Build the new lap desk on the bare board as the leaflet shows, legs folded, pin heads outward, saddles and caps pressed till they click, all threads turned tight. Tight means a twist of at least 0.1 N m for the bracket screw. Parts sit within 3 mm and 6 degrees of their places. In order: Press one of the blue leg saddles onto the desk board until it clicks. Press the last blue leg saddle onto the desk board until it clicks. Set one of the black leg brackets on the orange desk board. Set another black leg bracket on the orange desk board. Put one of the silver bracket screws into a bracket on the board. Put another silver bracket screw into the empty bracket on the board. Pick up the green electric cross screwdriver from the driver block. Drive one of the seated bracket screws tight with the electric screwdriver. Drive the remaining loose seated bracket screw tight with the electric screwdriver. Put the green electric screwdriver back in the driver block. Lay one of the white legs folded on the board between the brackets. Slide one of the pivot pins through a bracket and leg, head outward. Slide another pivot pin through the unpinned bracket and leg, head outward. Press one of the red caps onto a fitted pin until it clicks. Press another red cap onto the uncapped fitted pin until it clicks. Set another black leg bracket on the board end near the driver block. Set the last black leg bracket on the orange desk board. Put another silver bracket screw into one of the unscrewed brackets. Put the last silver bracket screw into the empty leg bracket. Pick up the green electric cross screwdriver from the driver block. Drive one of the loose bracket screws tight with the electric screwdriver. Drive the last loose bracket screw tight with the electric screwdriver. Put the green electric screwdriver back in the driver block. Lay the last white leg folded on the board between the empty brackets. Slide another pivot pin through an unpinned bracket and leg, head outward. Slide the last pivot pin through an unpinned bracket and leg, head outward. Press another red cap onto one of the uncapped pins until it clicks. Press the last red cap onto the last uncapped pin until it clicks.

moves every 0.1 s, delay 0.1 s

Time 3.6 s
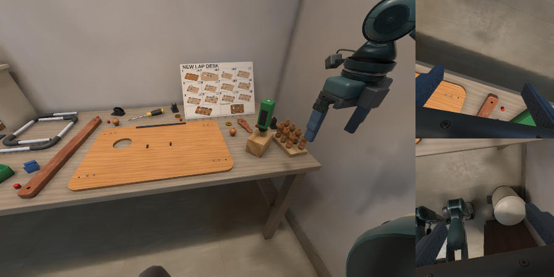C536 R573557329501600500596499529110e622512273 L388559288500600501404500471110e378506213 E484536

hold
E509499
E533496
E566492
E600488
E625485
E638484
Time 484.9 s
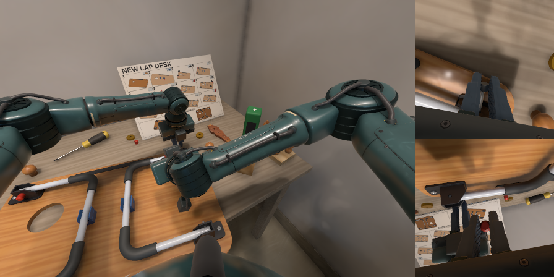C540 R471592332460558571413500451014e564538312 L472609366488597522589501546012e420544308 E500540

R475521484489509495500 L502501503501509500500
R472521490487510494500 L502501503501509500500
R472519492486510494500 L502501502500508500500e499496500
R475518493489508495500
R478517493492505497500
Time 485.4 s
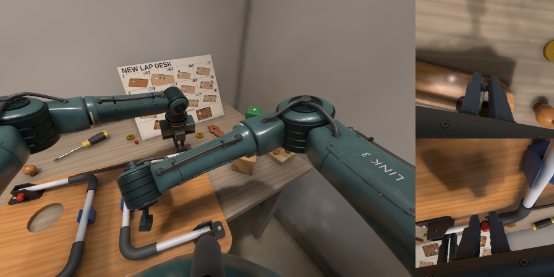C540 R458603325477576561406499466014e543544311 L474609367491597524594501533012e420544308 E500540

R482515494
R487512496499501500500
R493507498
hold
hold
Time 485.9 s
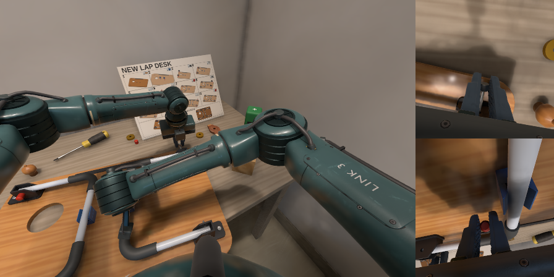C540 R451609322481579558405500469014e533549307 L474609367491597524594501533012e420543308 E500540

hold
R497500500
R495500499
R495500498
hold
R498500499
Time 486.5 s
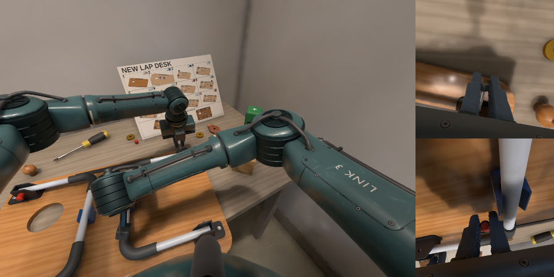C540 R450609322481579558405500469014e532549307 L474609367491597524594501533012e420543308 E500540

R498500500
R498500500
hold
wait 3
R499500500
R498500499
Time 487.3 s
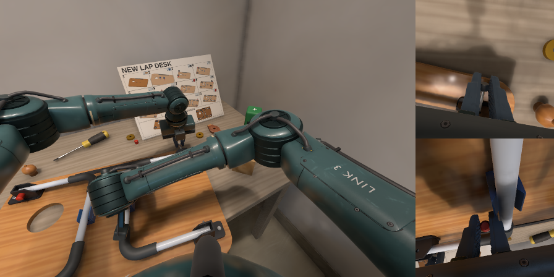C540 R449609322480579558405500469014e531549307 L474609367491597524594501533012e420543308 E500540

R498500499
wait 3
R499500500
hold
R499500500
hold
hold
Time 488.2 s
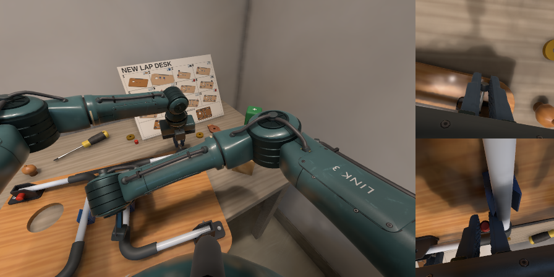C540 R448609321481579558405500469014e530549306 L474609367491597524594501533012e420543308 E500540

R499501500
R498500500
hold
R499500499
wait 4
R498500499 L500501499
L501501497
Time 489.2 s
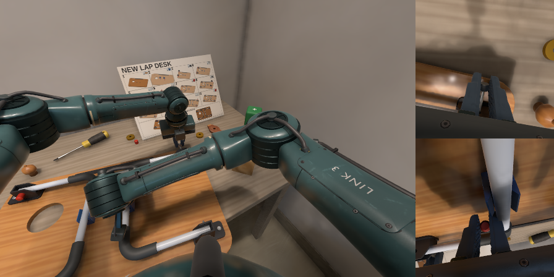C540 R448609321481579559405500469013e530550306 L474609367491597524594501533012e420543308 E500540

L501501496
L501500496
hold
L500500497
hold
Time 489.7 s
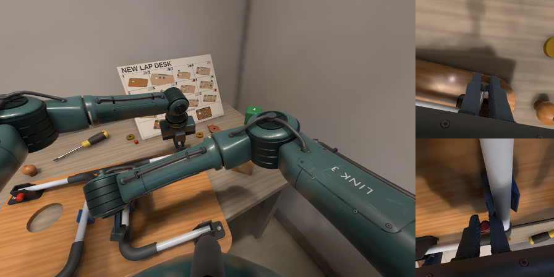C540 R448609321481579559405500469013e529550306 L474609366491597524594501533012e420543308 E500540

hold
R500500500 L500500498
L501500495
R501500500 L501500494
R502500501 L501500494
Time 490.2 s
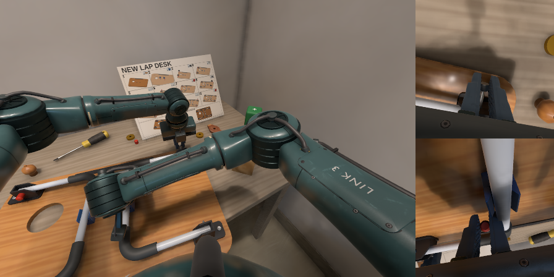C540 R448609321481579558405500469013e530550306 L475609365491597524594501533012e419543307 E500540

L501500494
L501500494
hold
hold
L499500499
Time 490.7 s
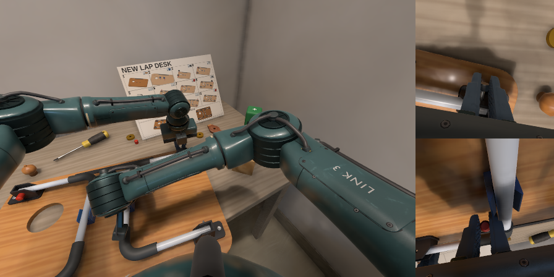C540 R449609321480579558405500469014e530549306 L476609363491597524594501533012e419543307 E500540

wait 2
L500500497
L500500495
L501500494
L500500495
hold
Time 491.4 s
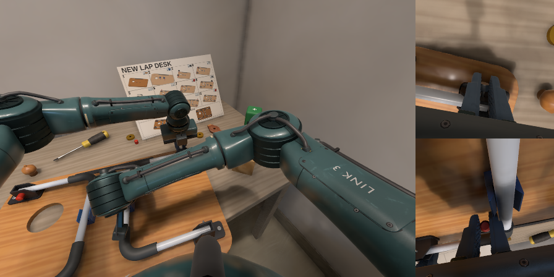C540 R449609322480579558405500469014e530549306 L476609361491597524594500533012e418543307 E500540

hold
hold
L499500499500500501513
hold
hold
hold
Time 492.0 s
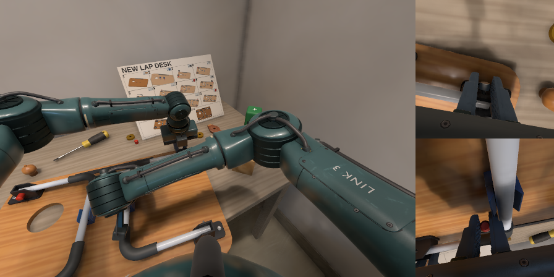C540 R449609322480579558405500469014e530549306 L476609361490597524594501533023e418543307 E500540

hold
hold
R505498501 L499497504
R510496503 L497492508500501500503
R517491506 L492478510502501499500
R520487507 L485467510504502499503
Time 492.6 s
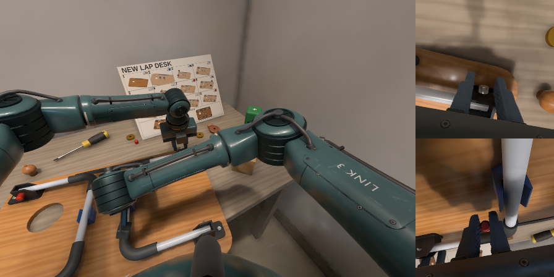C540 R451608322480579558405499469014e532549307 L475607363491596524595501532028e418542307 E500540

R515490505 L471466512509505499500
R506496502 L458475513512507500505
L449484513515508500500e454493474
L448491512516509501504
L447501508516509502500
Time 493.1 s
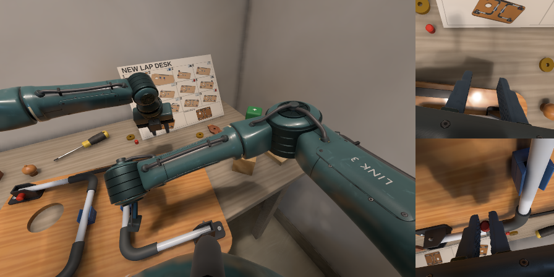C540 R456604324480579558405500469014e538547309 L456594369495590544598495521040e403537299 E500540

L448509504516508502500
L451516501517508503500
L456521500517508504500
L463528501517507505500
L470529503516506505500
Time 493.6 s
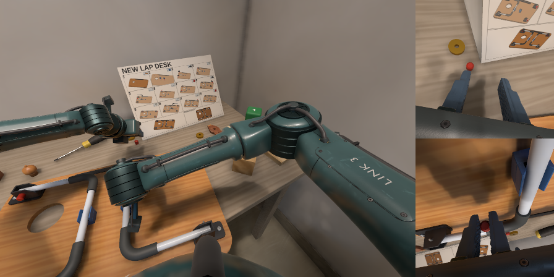C540 R456605324480579558405500469013e538547309 L431601371499573569600497504040e382543280 E500540

L483520502510504503500
hold
hold
hold
L502507509
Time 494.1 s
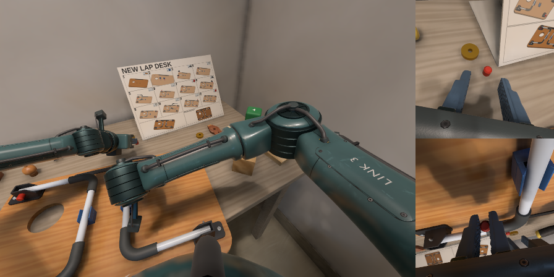C540 R456605324480579558405500469013e538547309 L425607371500564577600500499040e378548274 E500540

L504514517
L504516519
L502513516
L501511514
L501510511
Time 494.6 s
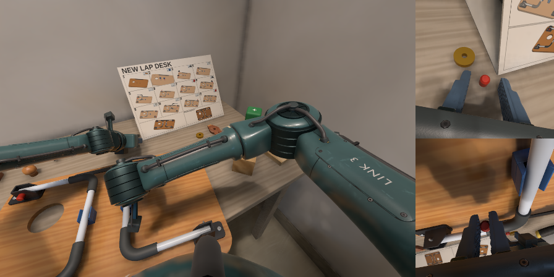C540 R456605324480579558405500469013e538547309 L426614379500564577600500499040e382551280 E500540

L501506506
L500501502
hold
hold
L500499499
L500498499500500500460
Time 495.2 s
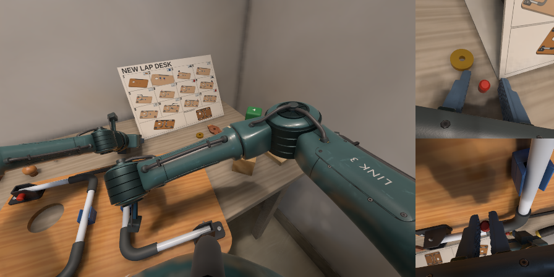C540 R456605324480579558405500469013e538547309 L426616381500564577600500499040e384552282 E500540

L500498499
hold
hold
hold
hold
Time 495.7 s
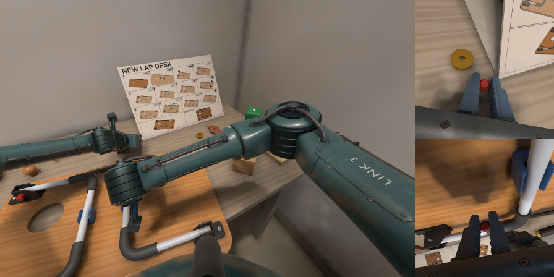C540 R456605324480579558405500469013e538547309 L426615381500564577600500499014e384552282 E500540

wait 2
R520498509502500501500 L500492500
R541496519505500502500 L501485500500499500500
R551496525508500503500 L506482499497495495500
R549498525511499503500 L511484497494491490500
R543502529515500504500 L513485497492489488500e505489507
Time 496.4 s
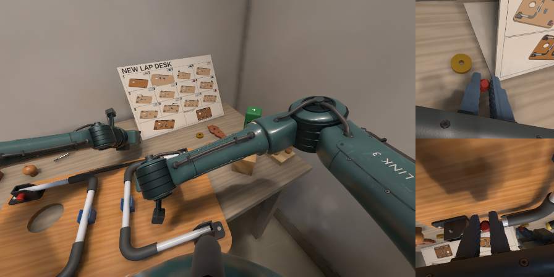C540 R470603330478574563405499468013e552545312 L427610380500565576600498502014e383550282 E500540

R535506530516500504500 L515486496492488488500e506489508
R520506520511500503500 L516487496492487488500
L515489495491487488500
L515490495491487489500
R500500500 L515491496492487489500
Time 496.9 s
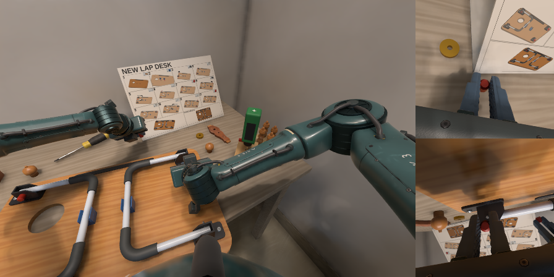C540 R484606341474558577405500468013e567547311 L435604378499576565594478526014e387546286 E500540

L516492496492487490500
L516492495492486490500
L517493495492486491500
L516494495492485491500
L516495495492485491500
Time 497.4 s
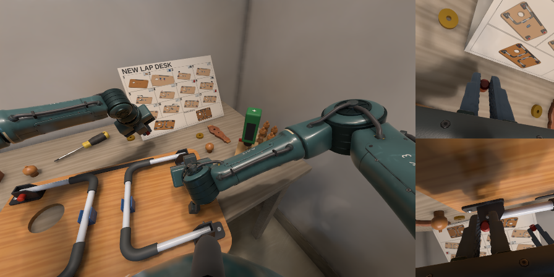C540 R484606342474559577405500468013e567547312 L443599376499584554579467552014e392545291 E500540

L516495495492485492500
L516496495492485493500
L516496495492485493500
L516497496492484493500
L516497496492484493500
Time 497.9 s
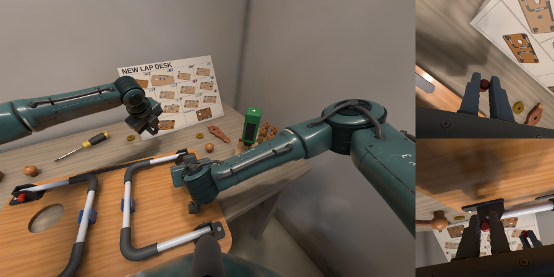C540 R484606341474559577405500468013e567547312 L451597373499591541556467576014e399544297 E500540

L517498495492484494500e515497510
Re500500500 L516499495492484494500e516496509
L516500495492484495500
L516501495492484496500
L516501495492483496500
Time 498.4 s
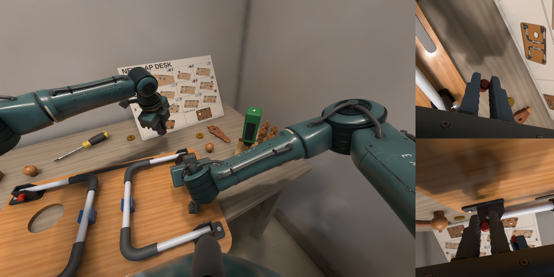C540 R484605341474559577405500468013e567546312 L460596371500596527527474593014e407542302 E500540

L515502496492483496500
L515503496492483497500
L516504495492483498500
L516506495492483498500
L516507495492483498500
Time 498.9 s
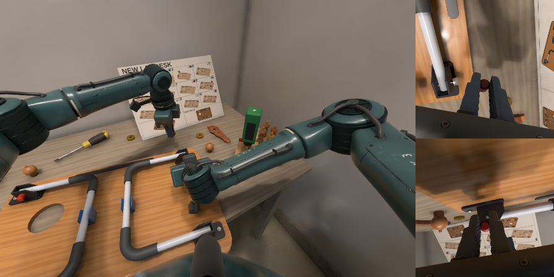C540 R484605341474559577405500468013e567546312 L468597368499599513496487599014e416543306 E500540

L516509495492483499500
L515509495492484499500
L509506497495490499500
hold
L500499500500500500500
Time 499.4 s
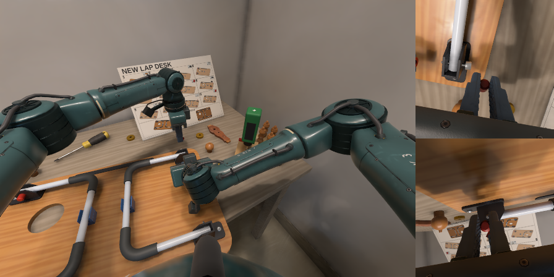C540 R484605341474559577405500468013e567546311 L475601366500600500468500595014e425546309 E500540

hold
L500502500
R499504502 L499512499
R498509505 L498522498
R497511506 L498524498e499508500
R496510506501500501500 L499519498
